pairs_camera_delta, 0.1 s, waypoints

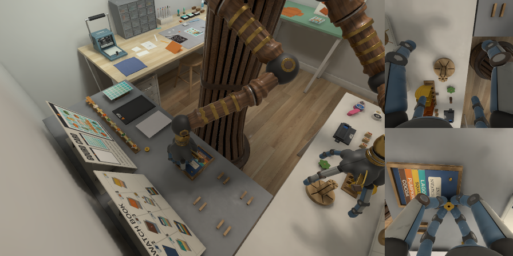R -47 167 916, -2 63 78, -100 3 -6, 19, tips 0 -19 178, 20 0 178, 0 19 178, -19 0 178. L 536 201 687, -3 62 78, -100 -1 -3, 195, tips 0 110 179, 110 0 179, 0 -110 179, -110 0 179. Base. Camera 859, 3 -62 -78

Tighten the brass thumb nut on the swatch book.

R: rotation rx=-0.9 ry=+31.3 rz=+39.8 grip=-15 thumb thumb_x=+0 thumb_y=+11 thumb_z=-6 index index_x=-16 index_y=+1 index_z=-9 middle middle_x=-1 middle_y=-17 middle_z=-10 ring ring_x=+14 ring_y=-2 ring_z=-7 | L: position x=-1 y=+0 z=+0 rotation rx=+0.0 ry=+0.1 rz=+0.0 | base forward=+0 left=+0 turn_left=+0.0
